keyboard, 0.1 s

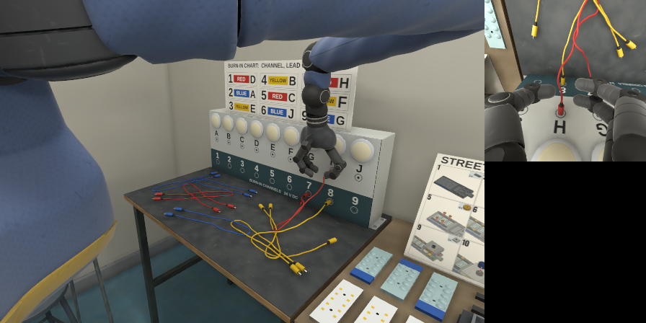R 245 342 843, 16 98 15, -72 1 70, 29, tips 0 -27 159, 15 25 160, -15 25 160. Base. Camera 511, 0 33 94, 100 1 0

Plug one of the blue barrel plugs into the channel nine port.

> a23 f7 w2 e4
